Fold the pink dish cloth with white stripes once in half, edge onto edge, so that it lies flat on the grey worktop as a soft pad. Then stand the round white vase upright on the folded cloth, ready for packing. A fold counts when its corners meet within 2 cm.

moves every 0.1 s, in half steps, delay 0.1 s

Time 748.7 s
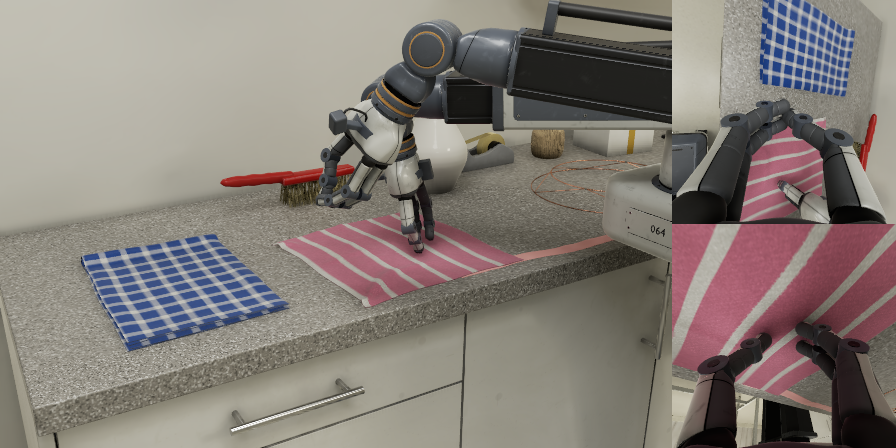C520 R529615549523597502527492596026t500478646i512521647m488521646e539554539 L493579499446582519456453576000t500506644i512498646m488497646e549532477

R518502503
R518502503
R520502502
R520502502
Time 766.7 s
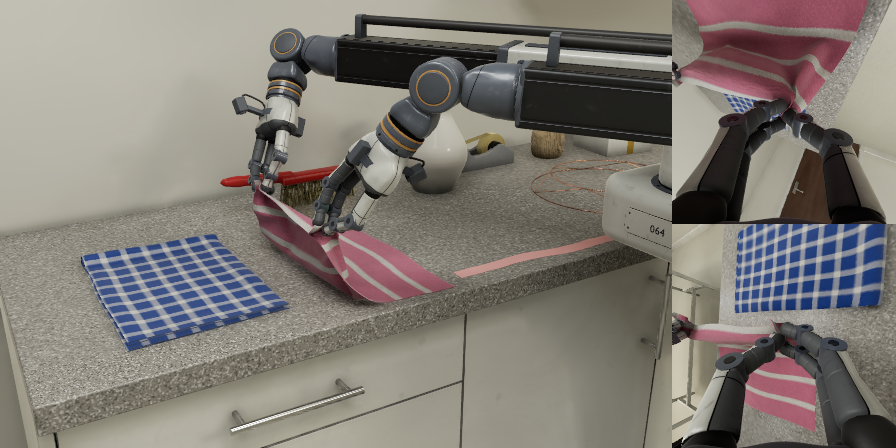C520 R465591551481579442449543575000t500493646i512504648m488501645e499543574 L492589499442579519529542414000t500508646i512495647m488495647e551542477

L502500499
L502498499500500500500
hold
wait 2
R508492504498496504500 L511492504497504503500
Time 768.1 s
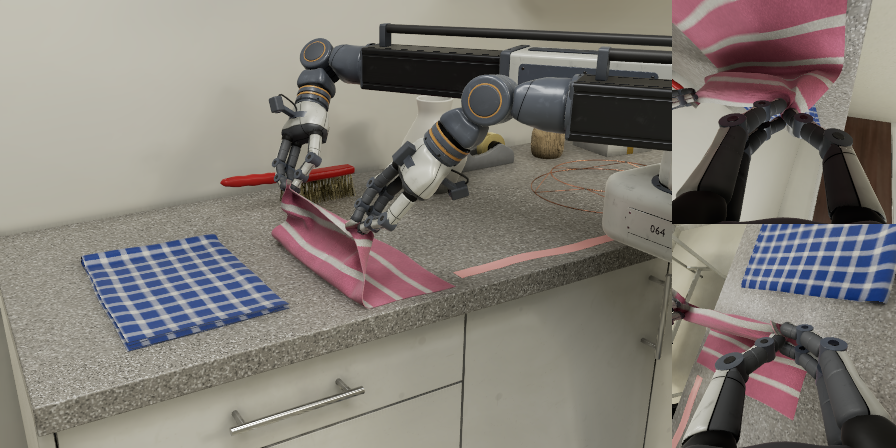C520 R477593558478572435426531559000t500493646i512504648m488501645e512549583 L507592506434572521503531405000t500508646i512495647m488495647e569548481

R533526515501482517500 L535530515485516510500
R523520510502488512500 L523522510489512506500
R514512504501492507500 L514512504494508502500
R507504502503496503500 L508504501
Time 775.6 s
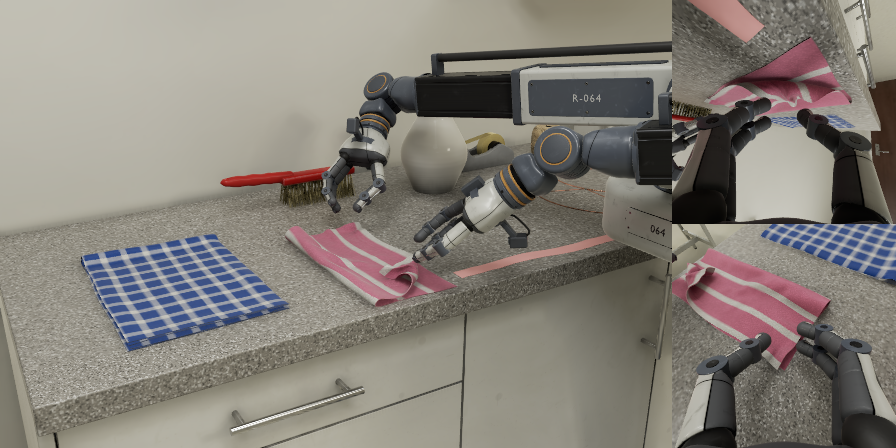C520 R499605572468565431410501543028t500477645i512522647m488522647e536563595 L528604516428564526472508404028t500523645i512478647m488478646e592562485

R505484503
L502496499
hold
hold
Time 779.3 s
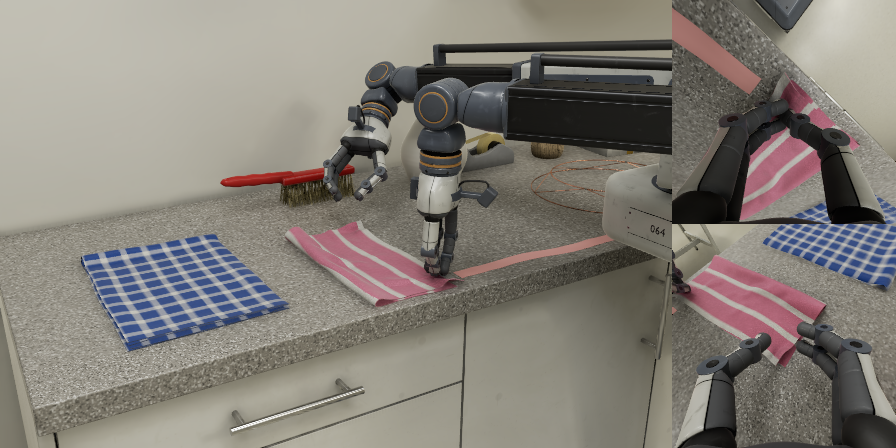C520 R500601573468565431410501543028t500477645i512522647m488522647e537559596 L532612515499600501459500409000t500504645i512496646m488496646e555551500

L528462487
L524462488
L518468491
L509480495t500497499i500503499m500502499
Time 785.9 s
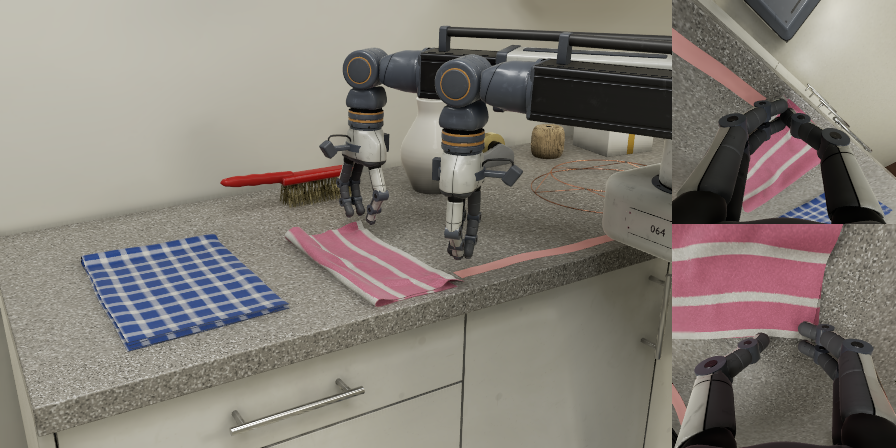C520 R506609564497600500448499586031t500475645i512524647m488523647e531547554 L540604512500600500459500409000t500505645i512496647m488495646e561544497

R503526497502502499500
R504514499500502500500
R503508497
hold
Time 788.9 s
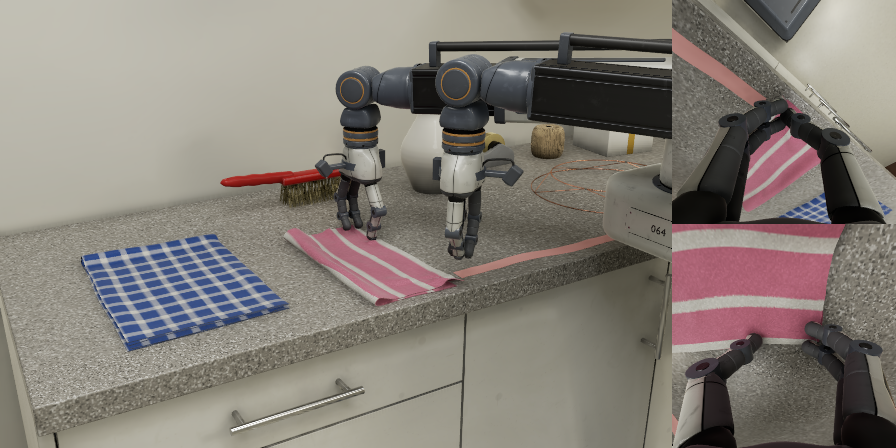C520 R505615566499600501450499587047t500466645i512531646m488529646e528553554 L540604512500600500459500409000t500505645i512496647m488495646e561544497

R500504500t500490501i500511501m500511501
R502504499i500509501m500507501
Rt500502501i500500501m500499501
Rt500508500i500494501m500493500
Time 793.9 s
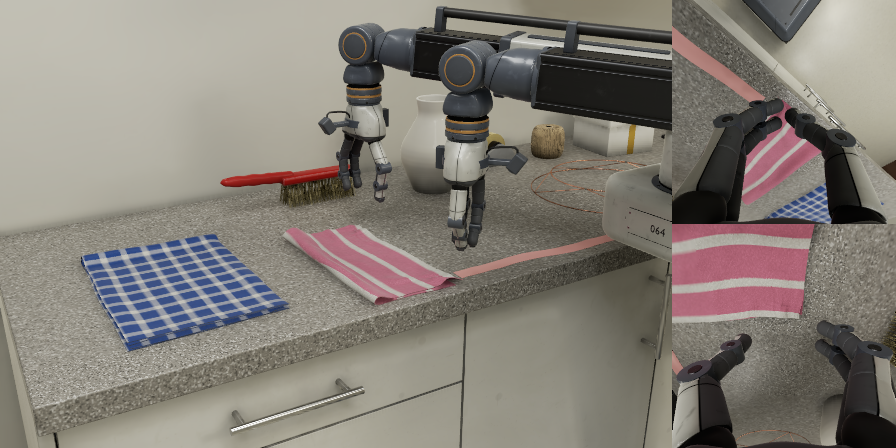C520 R508596572500600500450500587078t500452646i512547647m488546647e530538559 L541598508500600500460500408010t500514646i512487647m488487647e562539494

R542416564 L495462411500482500500t500516499i500484499m500485499
R540418563 L493468405500480500500m500493499
R540418563 L492470404500480500500
R540420565 L492470404498480501500
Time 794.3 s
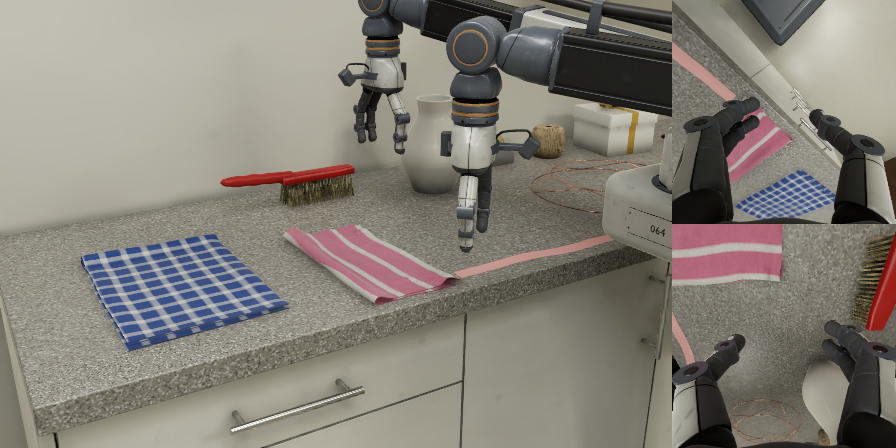C520 R517578586500600500450500587087t500447646i512552647m488552647e537523571 L540589490500600501472501404057t500538646i512464647m488463647e562532478

R541422567 L492470404497480500500
R546434573 L492470404499480498500
R551452579 L492470404500480500500
R556472586 L492470404498480501500
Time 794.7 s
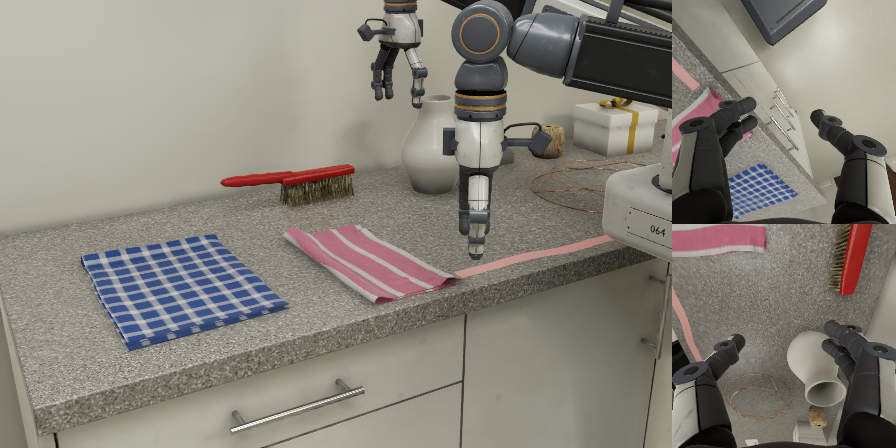C520 R526563602500600500450500587088t500447646i512552647m488552647e543510585 L537583469500600500487501401060t500539645i512462647m488462647e561527461

R557488590 L493468405498482501500
R554498585 L493468405500482500500
R548500575 L491470407500480500500
R538500557 L491472412499482498500
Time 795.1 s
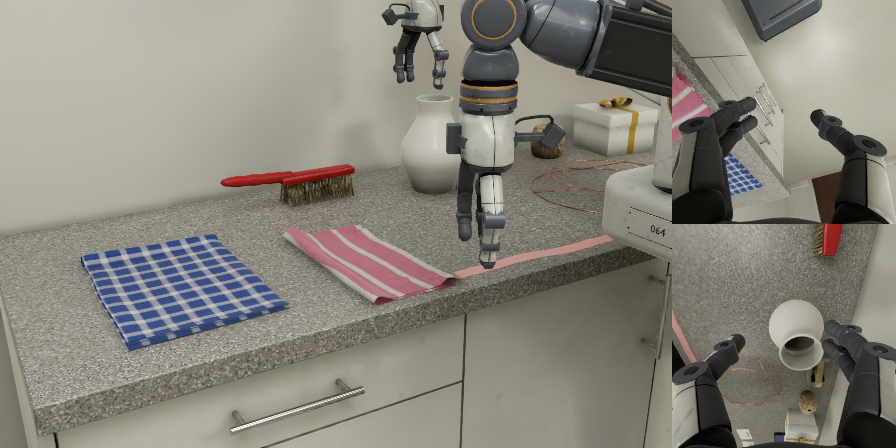C520 R538559621500600500450500587088t500447646i512552647m488552647e552507602 L535576449500600501502501400060t500539645i512462647m488462647e559522444

R527500540 L494476425497484500500
R515500519 L498486453
R507498505
L502498499500500500500
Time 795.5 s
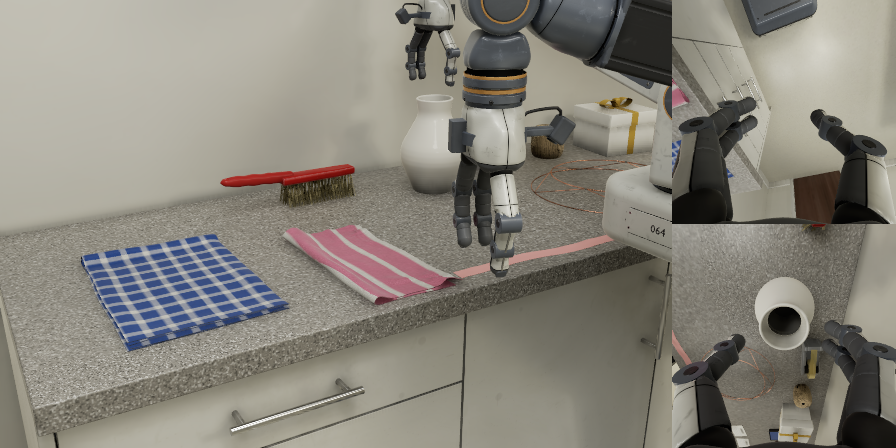C520 R544560630500600500450500587088t500447646i512552647m488552647e557507610 L533572433500600500513500401060t500539645i512462647m488462647e558518432

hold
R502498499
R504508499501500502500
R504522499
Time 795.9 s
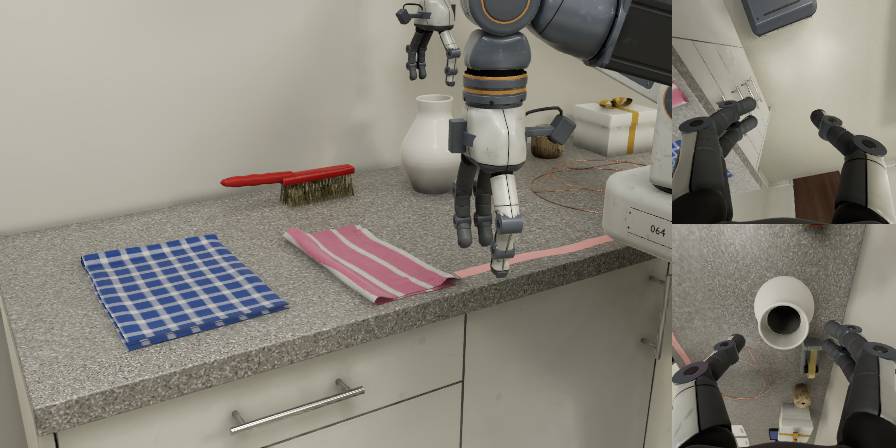C520 R544560631500600500450500587088t500447646i512552647m488552647e557507610 L533572433500600500513500401060t500539645i512462647m488462647e558518432

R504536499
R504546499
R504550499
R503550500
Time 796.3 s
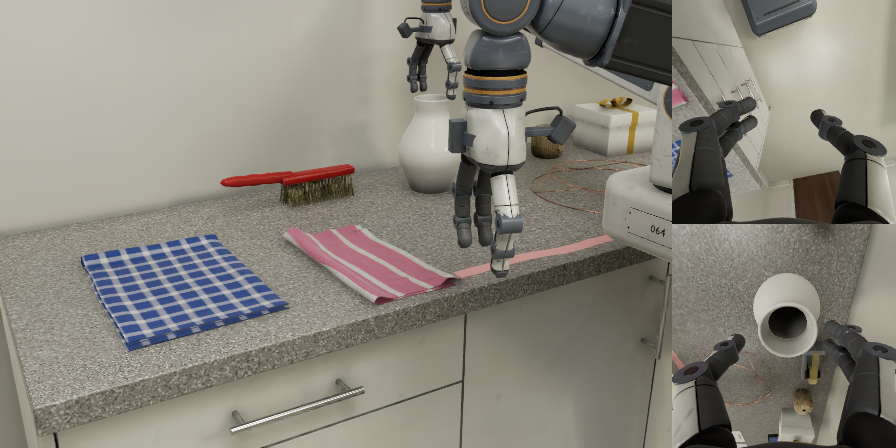C520 R544568631500600500450500587088t500447646i512552647m488552647e558514610 L533572433500600500513500401060t500539645i512462647m488462647e558518432

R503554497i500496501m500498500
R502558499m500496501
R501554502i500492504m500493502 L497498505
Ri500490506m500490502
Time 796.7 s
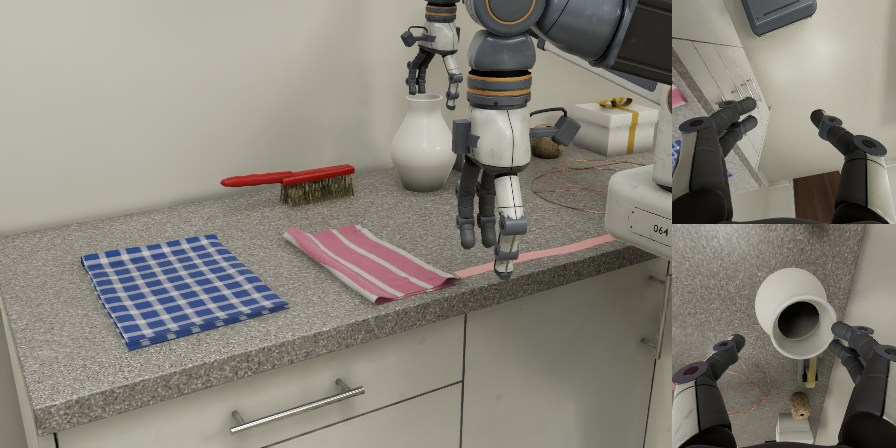C520 R545571631495600507450491586095t500447646i512559642m488559645e560517607 L534572432500600500513500401060t500539645i512462647m488462647e558518432

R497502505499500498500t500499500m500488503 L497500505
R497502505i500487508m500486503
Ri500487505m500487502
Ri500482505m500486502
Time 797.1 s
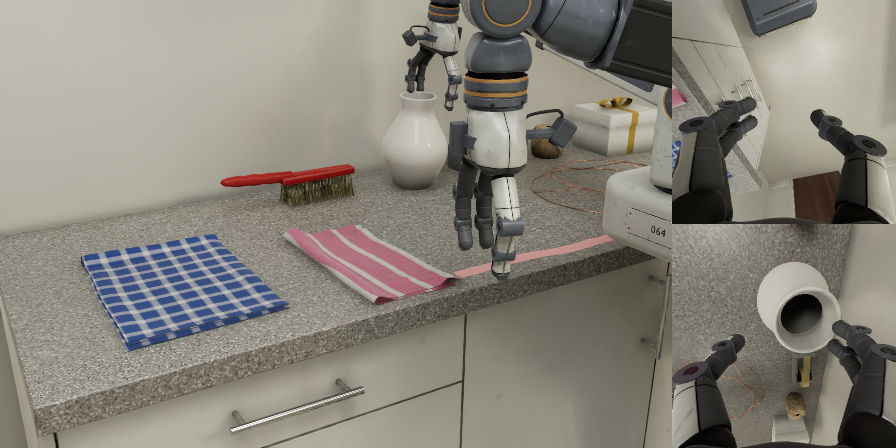C520 R544570632491599512450485586096t500447646i512562645m488558646e562517604 L533572433500600500513500401060t500539645i512462647m488462647e558519432

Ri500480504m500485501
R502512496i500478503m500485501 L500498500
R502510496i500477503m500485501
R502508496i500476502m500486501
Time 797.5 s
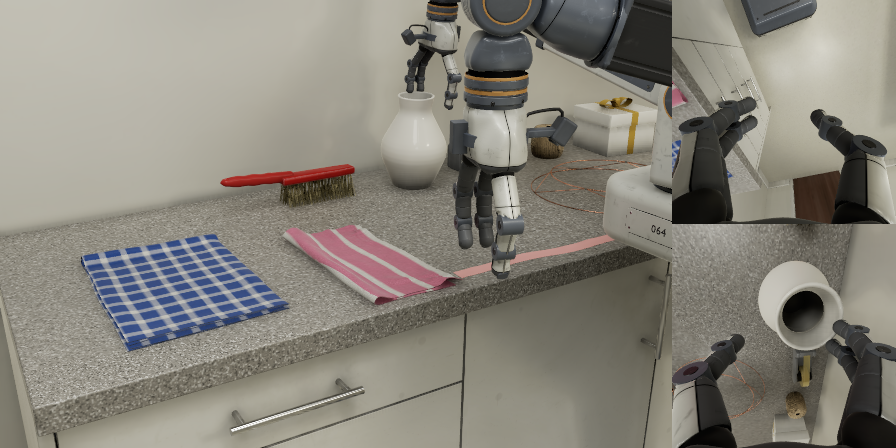C520 R544570632492599511451487586094t500446646i512561647m488555647e561516605 L533572433500600500513500401060t500539645i512462647m488462647e558518432

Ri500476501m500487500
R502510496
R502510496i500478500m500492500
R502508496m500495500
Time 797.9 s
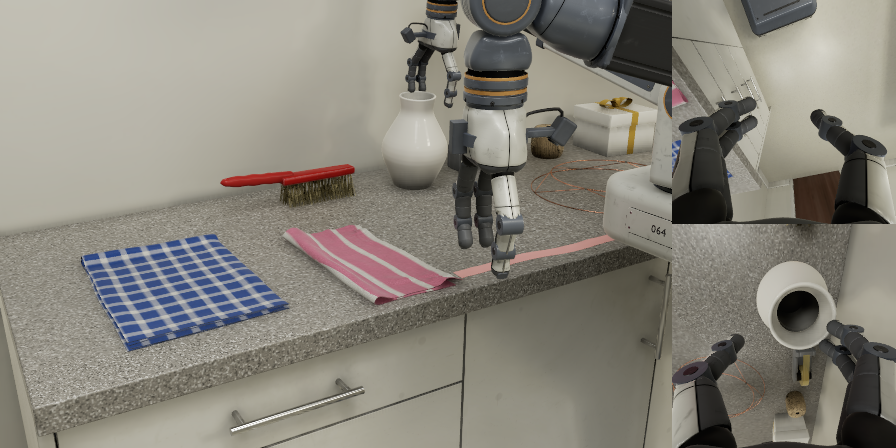C520 R544569633492599511451487586087t500446646i512554647m488547647e561515606 L533572433500600500513500401060t500539645i512462647m488462647e558518432

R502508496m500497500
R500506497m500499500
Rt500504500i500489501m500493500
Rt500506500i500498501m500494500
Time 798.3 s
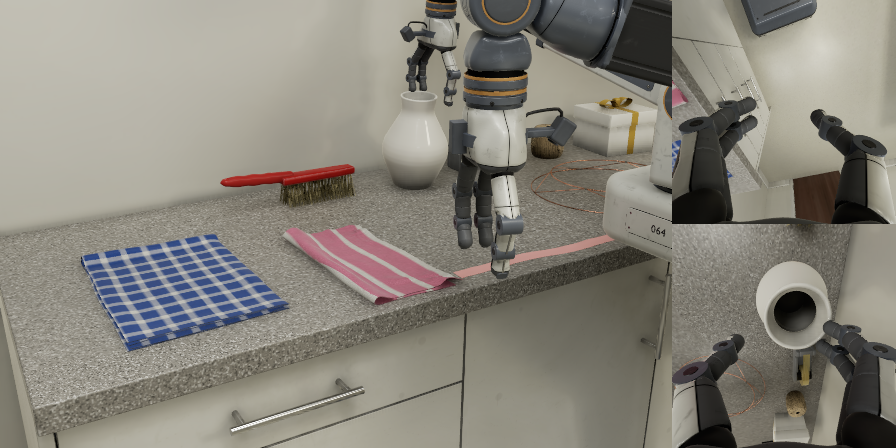C520 R544568633493599510451488586084t500446646i512550647m488544647e561515606 L533572433500600500513500401060t500539645i512462647m488462647e558518432

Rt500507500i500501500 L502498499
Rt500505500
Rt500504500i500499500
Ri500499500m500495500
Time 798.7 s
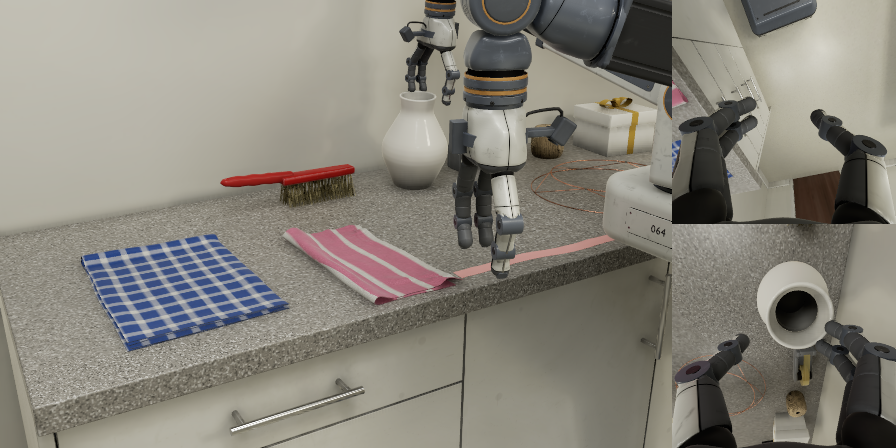C520 R544568633494599509450489586079t500453646i512553646m488544647e560515607 L533572433500600500513500401060t500539645i512462647m488462647e558518432

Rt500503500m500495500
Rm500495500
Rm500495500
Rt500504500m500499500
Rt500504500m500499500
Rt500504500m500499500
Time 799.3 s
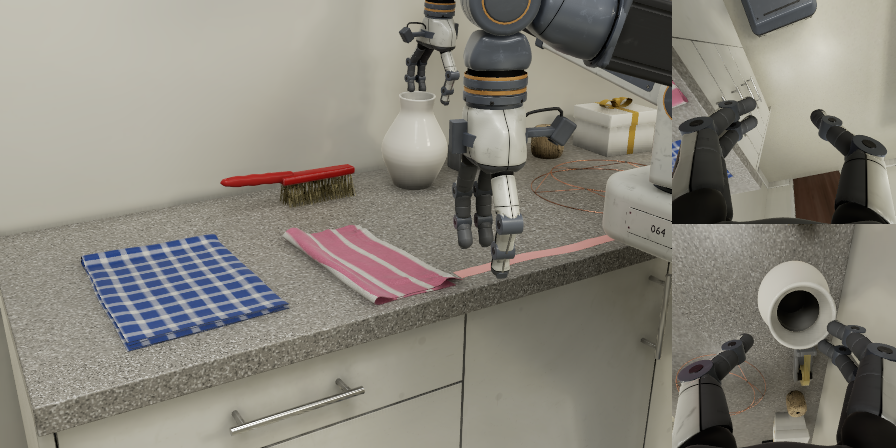C520 R544569633494599509450489586076t500458646i512555646m488547646e560515607 L533572433500600500513500401060t500539645i512462647m488462647e558518432

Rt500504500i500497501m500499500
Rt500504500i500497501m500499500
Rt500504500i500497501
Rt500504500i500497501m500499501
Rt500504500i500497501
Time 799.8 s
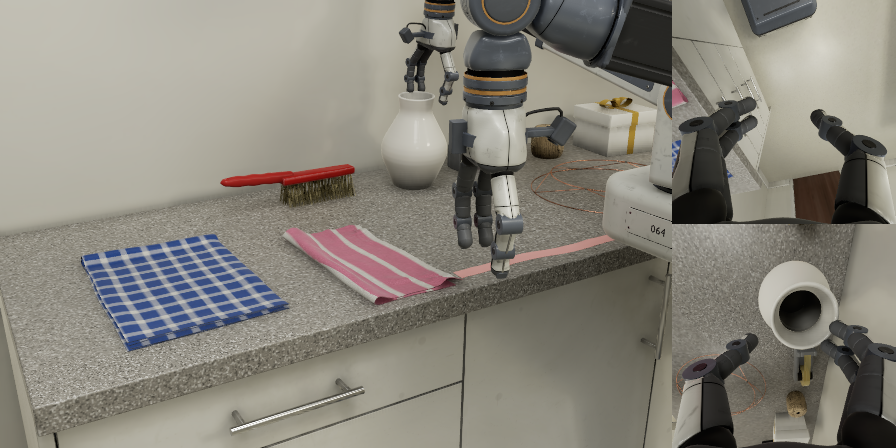C520 R543569633494599509450490586074t500463646i512557646m488550646e560515607 L533572433500600500513500401060t500539645i512462647m488462647e558518432

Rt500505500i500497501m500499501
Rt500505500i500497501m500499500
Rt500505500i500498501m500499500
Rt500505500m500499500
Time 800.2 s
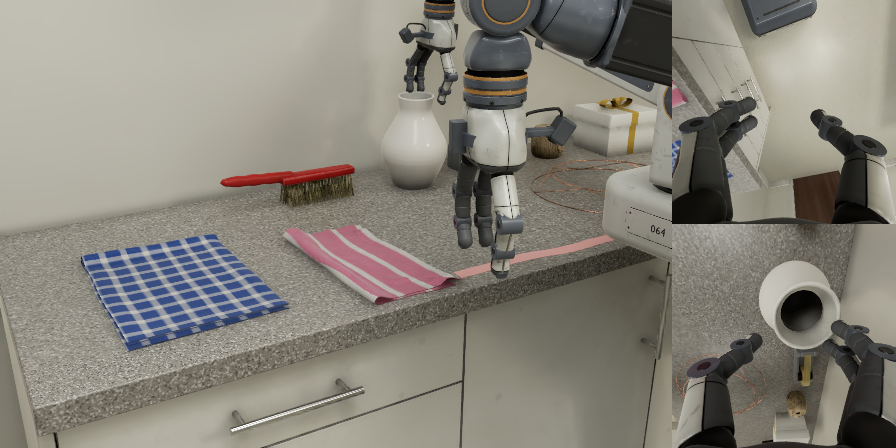C520 R543569633494599508450490586071t500468646i512559646m488552647e560515607 L533572433500600500513500401060t500539645i512462647m488462647e558518432

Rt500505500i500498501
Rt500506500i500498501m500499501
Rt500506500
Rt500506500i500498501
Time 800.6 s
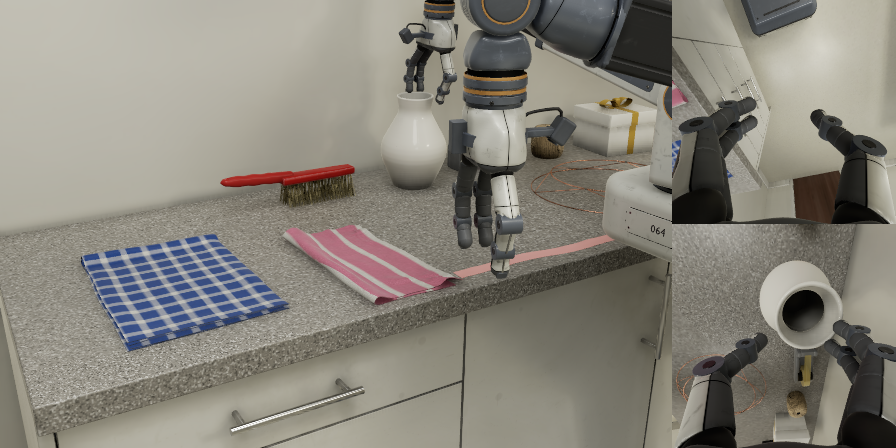C520 R544569633494600508450490586067t500474646i512561646m488554646e560515607 L533572433500600500513500401060t500539645i512462647m488462647e558518432

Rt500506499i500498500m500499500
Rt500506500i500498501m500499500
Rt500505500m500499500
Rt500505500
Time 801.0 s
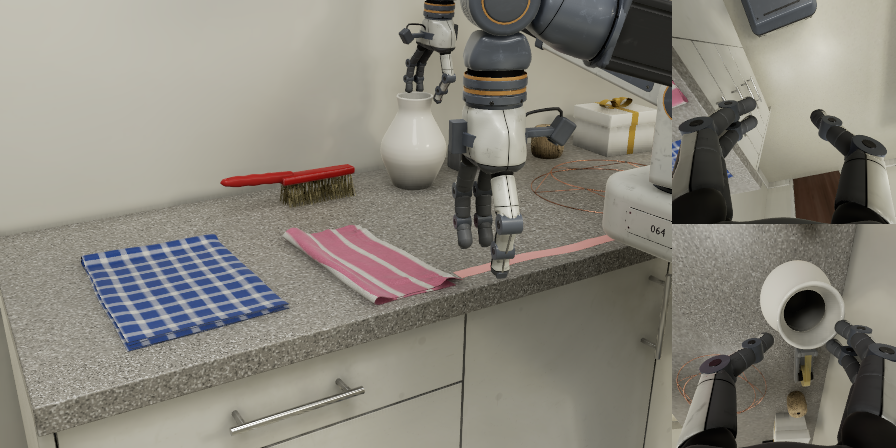C520 R544569633495600508450490586062t500480645i512563646m488556646e560515607 L533572433500600500513500401060t500539645i512462647m488462647e558518432

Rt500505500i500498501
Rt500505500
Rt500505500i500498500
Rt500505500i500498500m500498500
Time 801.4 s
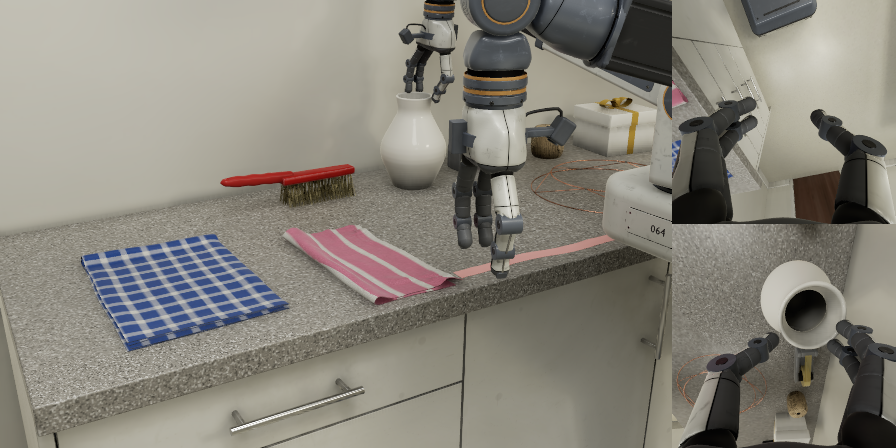C520 R544569633495600508450490586057t500487645i512564646m488558646e560516607 L533572433500600500513500401060t500539645i512462647m488462647e558518432

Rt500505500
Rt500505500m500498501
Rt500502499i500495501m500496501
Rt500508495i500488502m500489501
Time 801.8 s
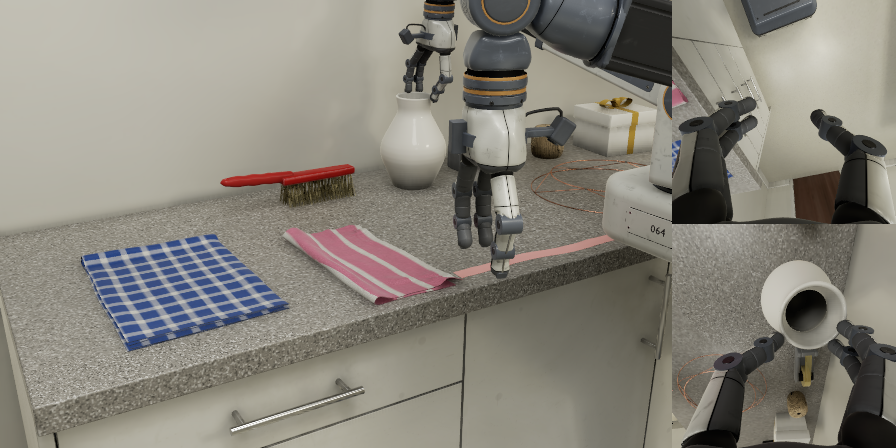C520 R544569633495600508450491586052t500493646i512565646m488559646e560516607 L533572433500600500513500401060t500539645i512462647m488462647e558518432

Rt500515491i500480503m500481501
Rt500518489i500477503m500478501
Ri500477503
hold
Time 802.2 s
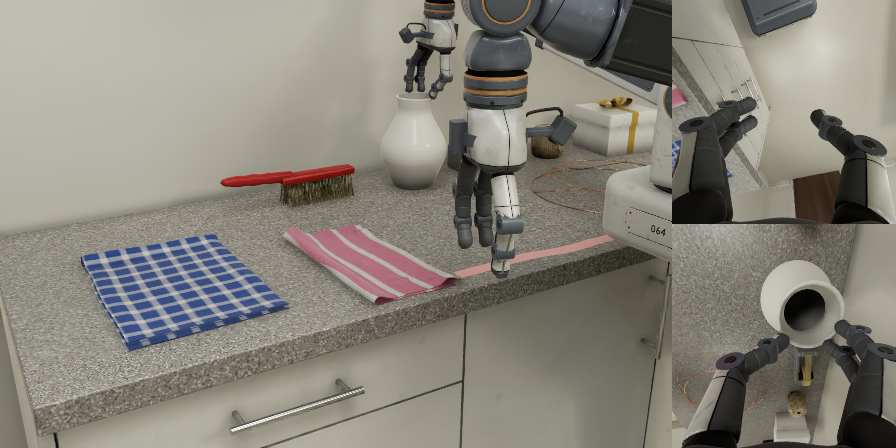C520 R544569633495600508450490586042t500497642i512563647m488552647e560515607 L533572433500600500513500401060t500539645i512462647m488462647e558518432

hold
R502490496
R498476488
R488462466t500512493
R476456442t500506498i500487498m500488498
R472460427t500503501i500489498m500489498
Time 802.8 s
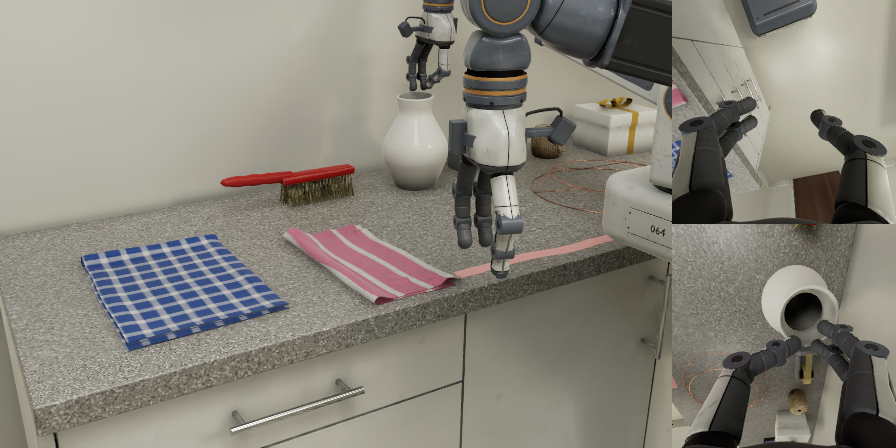C520 R542565630495600507450491586013t500510635i512543649m488537647e559512605 L533572433500600500513500401060t500539645i512462647m488462647e558518432

R481478448t500484511i500500498m500496500
Ri500496499m500496501
Ri500495500m500497501
R502498499500500500500t500489504i500495500m500495500
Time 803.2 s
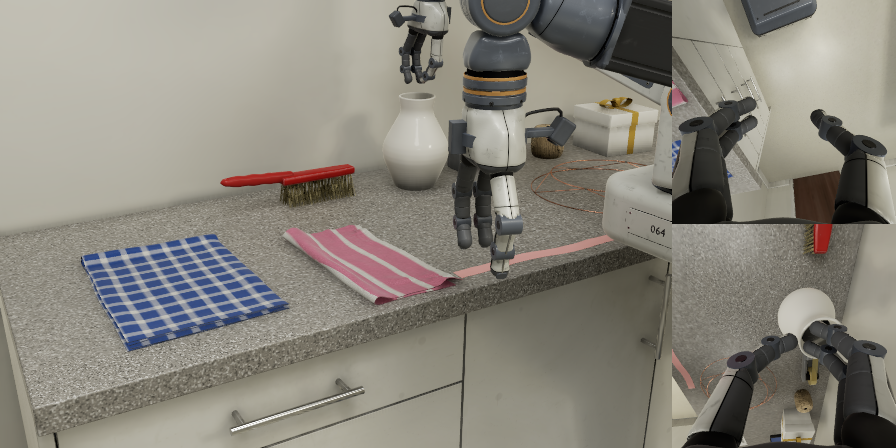C520 R538560619495600508450491586014t500502643i512537647m488530646e556508596 L533572433500600500513500401060t500539645i512462647m488462647e558518432

Rt500453505i500495500m500495500
Rt500440500i500495500m500495500
Rt500458497i500495500m500495500
Rt500490495i500495500m500495500
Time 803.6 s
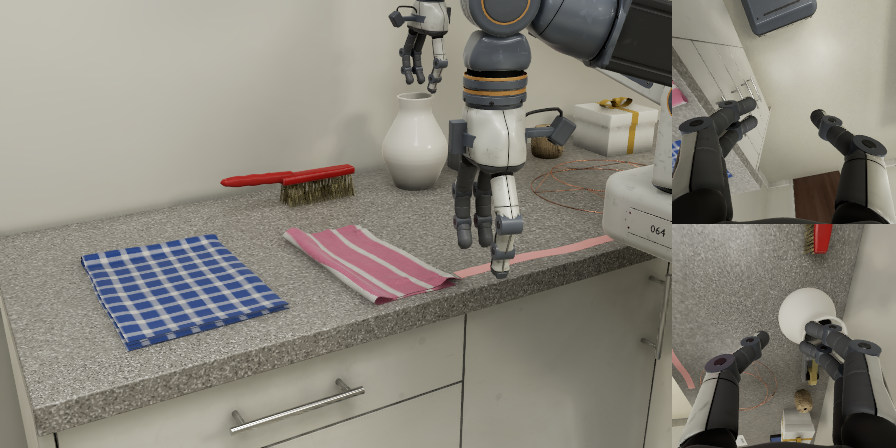C520 R538560619495600508450491586048t500462651i512530647m488524647e555508596 L533572433500600500513500401060t500539645i512462647m488462647e558518432

Rt500505497i500495500m500495500
Rt500508499i500495500m500495500
Rt500506499i500495500m500495500
Rt500506500i500495500m500495500
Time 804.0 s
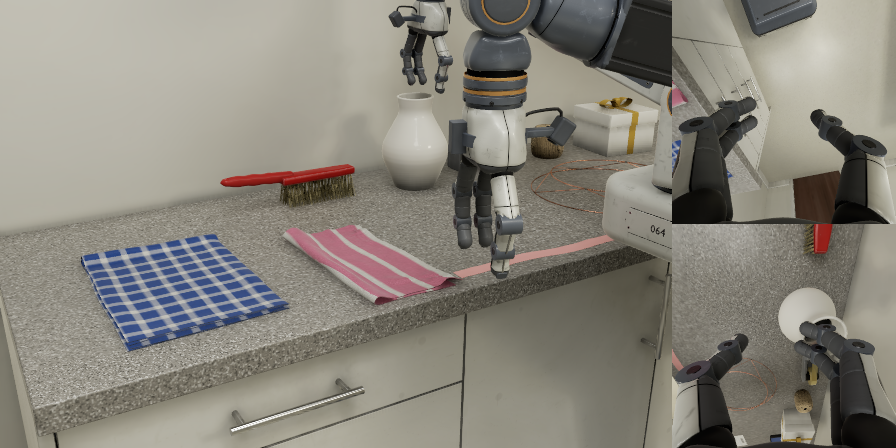C520 R538560619495600508450491586053t500451646i512524647m488518647e555508596 L533572433500600500513500401060t500539645i512462647m488462647e558518432

Rt500505500i500495500m500495500
Rt500505500i500495500m500495500
Rt500505500i500495500m500495500
Rt500505500i500495500m500495500
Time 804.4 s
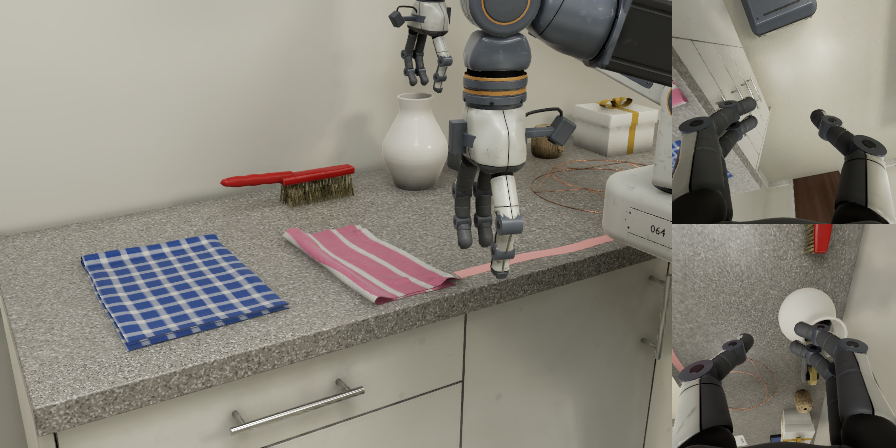C520 R538560619495600508450491586042t500457646i512519647m488514647e555508596 L533572433500600500513500401060t500539645i512462647m488462647e558518432

Rt500505500i500495500m500495500
Rt500505500i500495500m500495500
Rt500505500i500495500m500495500
Rt500505500i500495500
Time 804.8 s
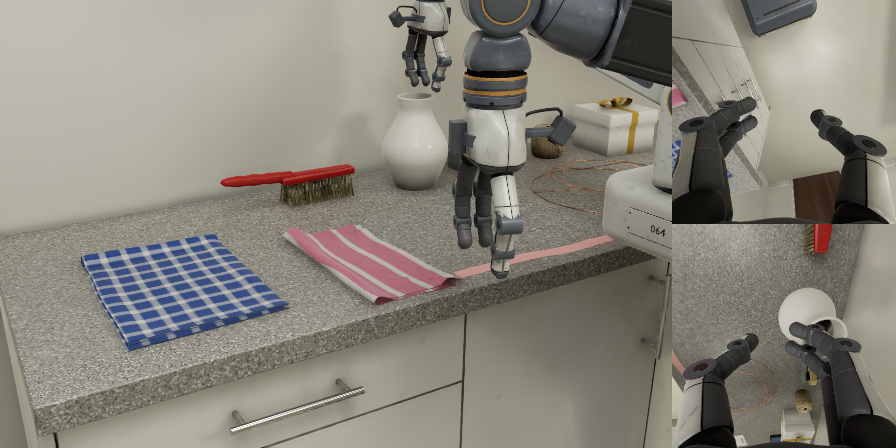C520 R538560619495600508450491586030t500463646i512513647m488508647e555508596 L533572433500600500513500401060t500539645i512462647m488462647e558518432

Rt500505500i500494500
Rt500505500i500494500
Rt500506500
Rt500506500
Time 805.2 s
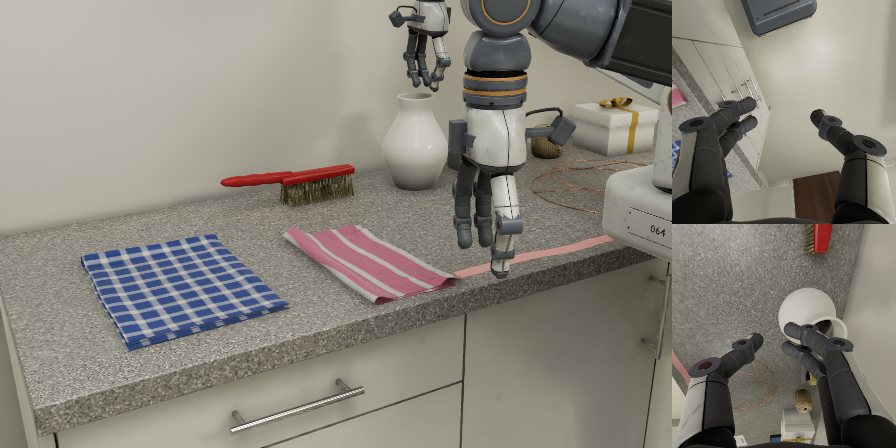C520 R538560619495600508450491586020t500469646i512507647m488504647e555508596 L533572433500600500513500401060t500539645i512462647m488462647e558518432

Rt500506500
Rt500506500
Rt500506500
Rt500506500
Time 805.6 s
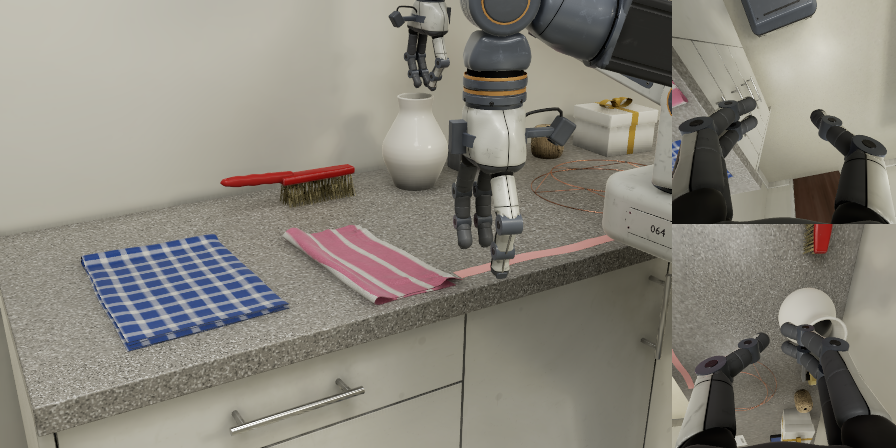C520 R538560619495600508450491586011t500476646i512505647m488504647e555508596 L533572433500600500513500401060t500539645i512462647m488462647e558518432

Rt500506500
Rt500506500
R501496502t500501500i500512500m500513500
R500496510t500491500i500517500m500520500
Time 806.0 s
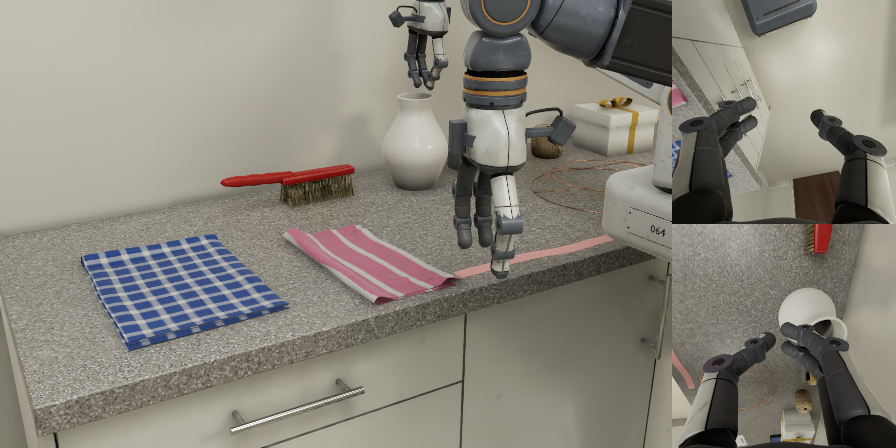C520 R538560619495600508450491586004t500483646i512505647m488504647e555508596 L533572433500600500513500401060t500539645i512462647m488462647e558518432

R499498521497500500500t500481500i500523500m500526500
R496498534495500497500t500475499i500525500m500528500
R496498542495500497500t500473499i500529500m500526500
R494496543495500497500t500477500i500528500m500526500
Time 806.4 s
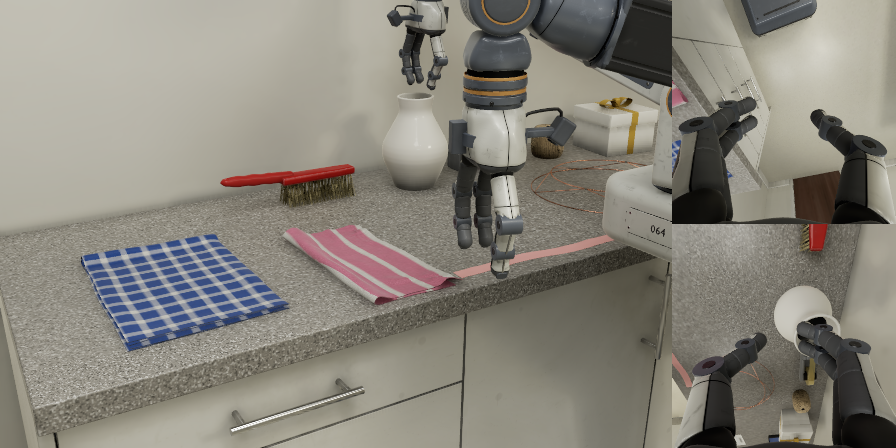C520 R537560624496600505450493586042t500468646i512526647m488528647e554508601 L533572433500600500513500401060t500539645i512462647m488462647e558518432

R494496541495500497500t500485500
R496496539497500497500i500511499
R498498532497500497500m500504499
R499498524
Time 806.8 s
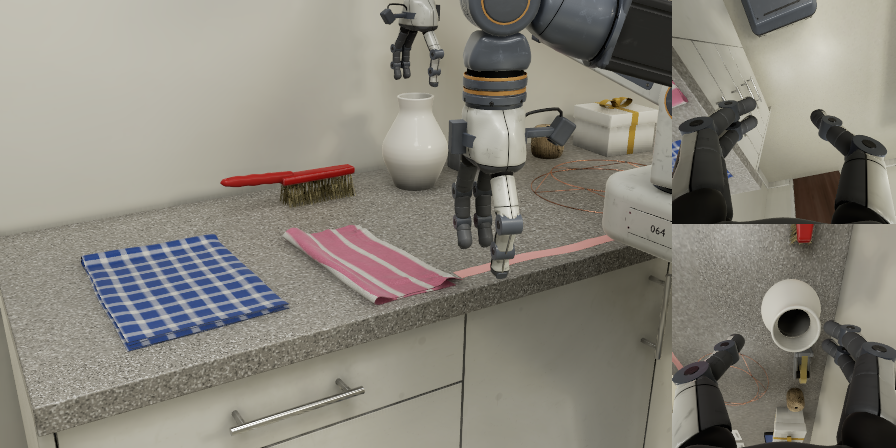C520 R536560634499600502450498587089t500446646i512552647m488553647e550507612 L533572433500600500513500401060t500539645i512462647m488462647e558518432

R498498517497500500500
R501496507
hold
hold
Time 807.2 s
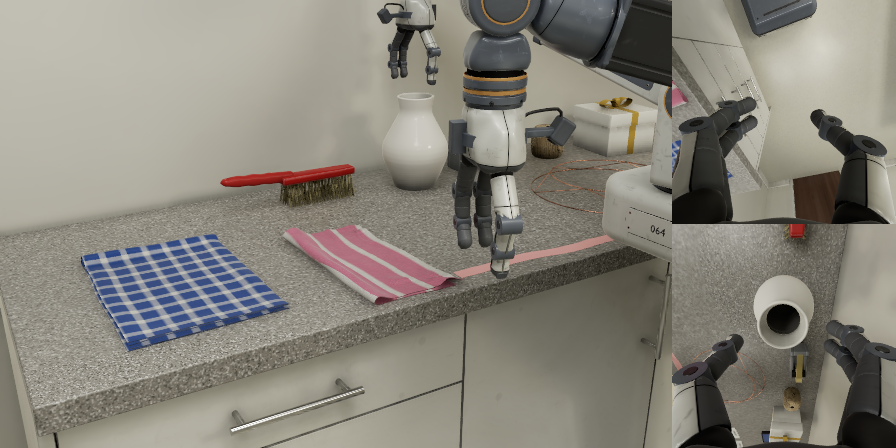C520 R535560638500600500450500587092t500445646i512554647m488554647e549507618 L533572433500600500513500401060t500539645i512462647m488462647e558518432

hold
R503506497
R503516497
R503526497502502499500
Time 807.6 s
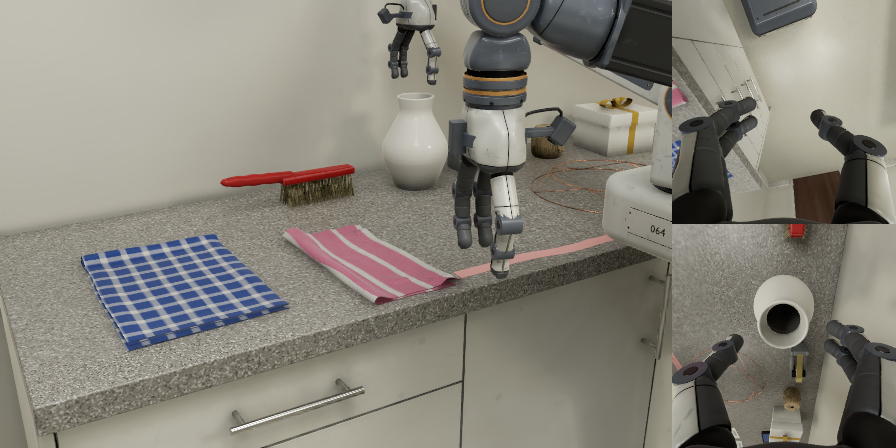C520 R535560638500600500450500587092t500445646i512554647m488554646e549507618 L533572433500600500513500401060t500539645i512462647m488462647e558518432

R502534496
R502540496
R503540497
R502536499
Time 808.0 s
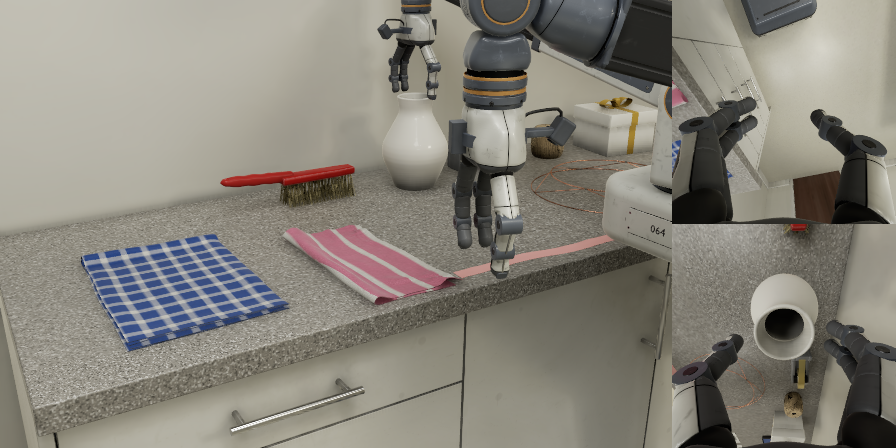C520 R536569637501600500451500587092t500445646i512554647m488554646e549514617 L533572433500600500513500401060t500539645i512462647m488462647e558518432

R502530499
R502522499
R502516499
hold
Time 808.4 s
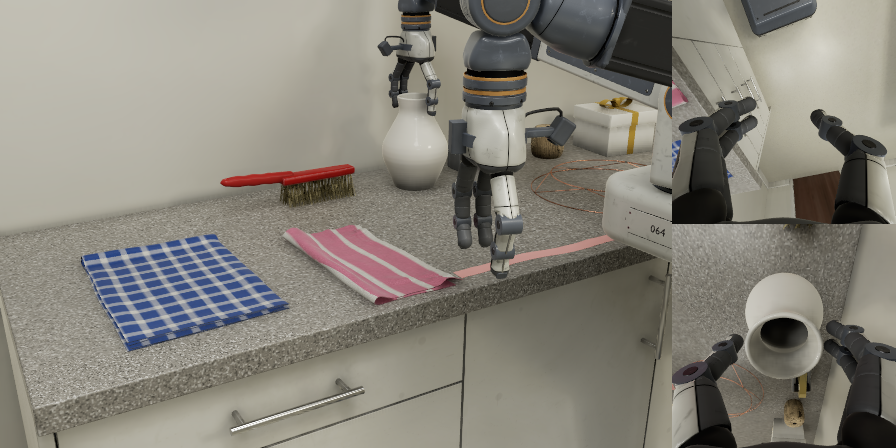C520 R536576638500600500451500587092t500445646i512554647m488554646e549520617 L533572433500600500513500401060t500539645i512462647m488462647e558518432

hold
R503496497
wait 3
Rt500508500i500495500m500495500
hold
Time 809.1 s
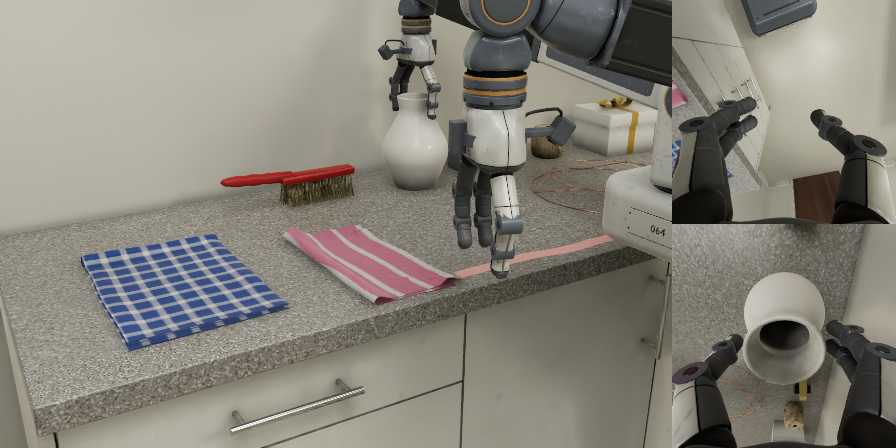C520 R536577638500600500451500587092t500445646i512554647m488554646e549522616 L533572433500600500513500401060t500539645i512462647m488462647e558518432

Rt500506500i500495500m500495500
Rt500501500i500495500m500495500
Ri500495500m500495500
Rt500501500i500495500m500495500
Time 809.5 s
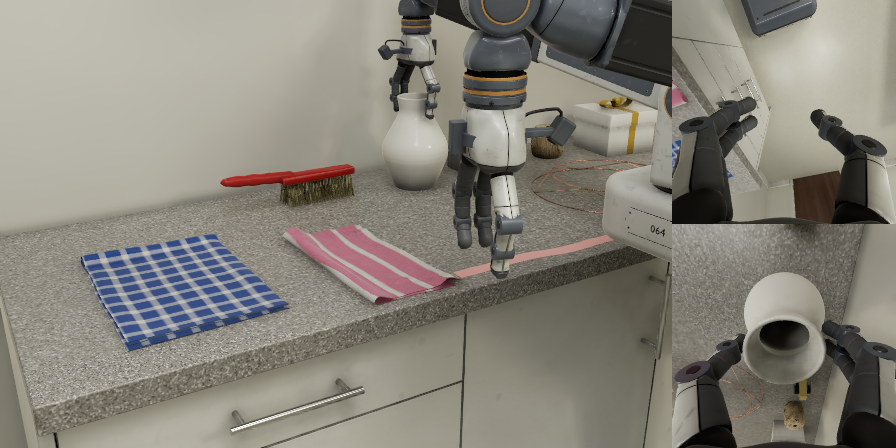C520 R536577638500600500451500587080t500452646i512549646m488549646e549522616 L533572433500600500513500401060t500539645i512462647m488462647e558518432

Rt500502500i500495500m500495500
Rt500503500i500495500m500495500
Rt500503500i500495500m500495500
Rt500503500i500495500m500495500
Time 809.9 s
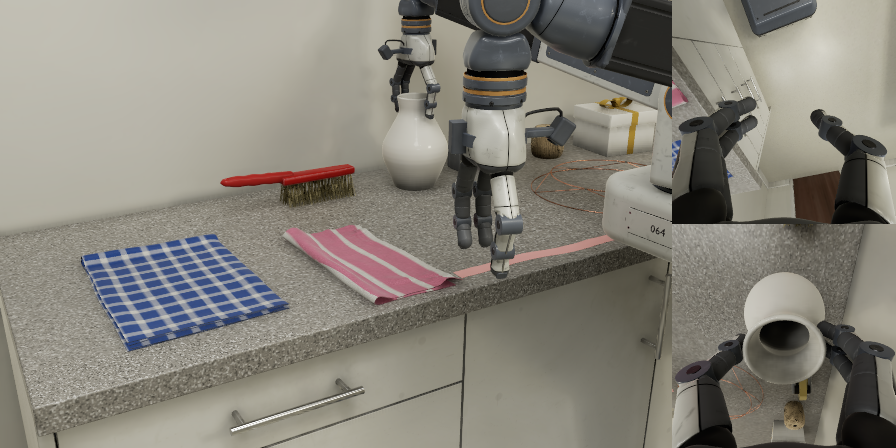C520 R536577638500600500451500587073t500453646i512543646m488543646e549522616 L533572433500600500513500401060t500539645i512462647m488462647e558518432

Rt500503500i500495500m500495500
Rt500504500i500495500m500495500
Rt500505500i500501500m500500501
Rt500505500i500501500m500501500
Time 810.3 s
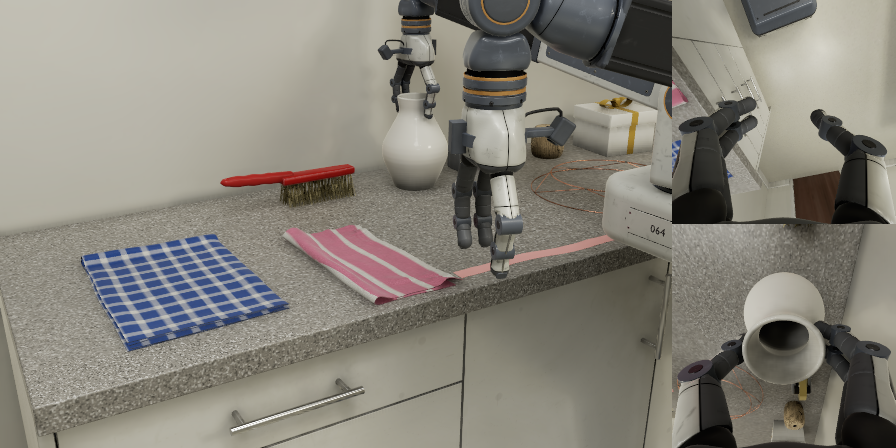C520 R536577638500600500451500587065t500456646i512539647m488539647e549521616 L533572433500600500513500401060t500539645i512462647m488462647e558518432

Rt500503500i500496500m500496500
Rt500511498i500488498m500488498
Rt500520496i500481497m500481497
Rt500523495i500480496m500480496
Rt500524495i500479497m500479496
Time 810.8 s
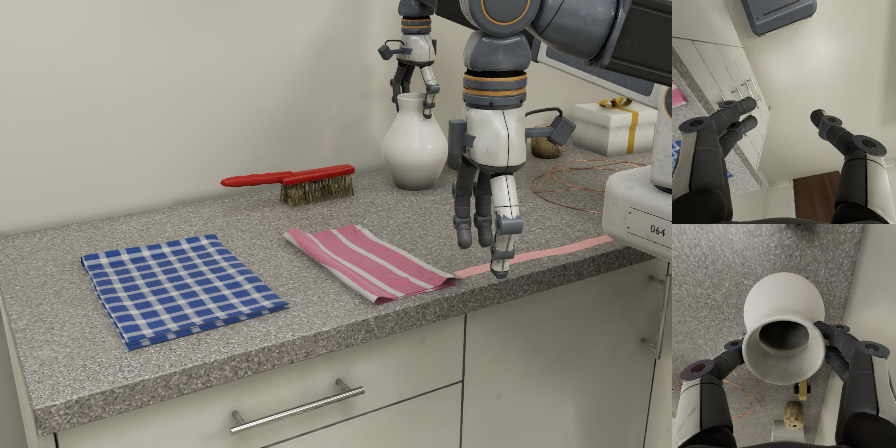C520 R536577638500600500451500587061t500460645i512538646m488537647e549522616 L533572433500600500513500401060t500539645i512462647m488462647e558518432

hold
hold
R500484497i500480496
R498472491
R491456466
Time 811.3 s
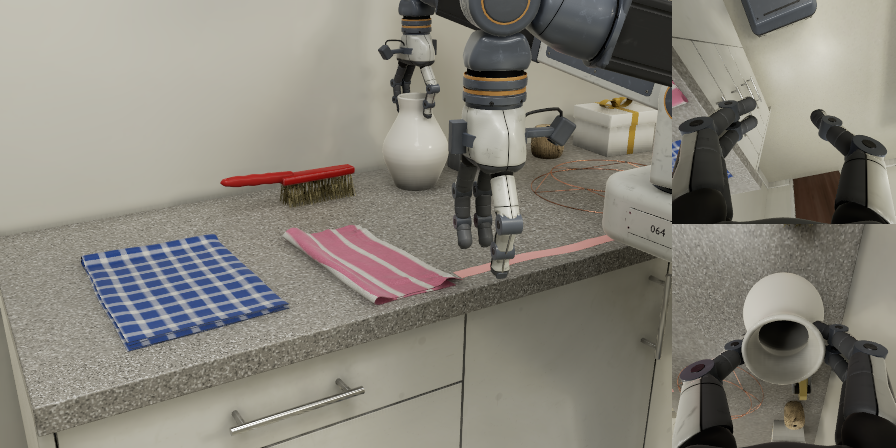C520 R536577637500600500451500587060t500460645i512537647m488537647e549521616 L533572433500600500513500401060t500539645i512462647m488462647e558518432

R484448436
R476450416
R474462411
R474478408
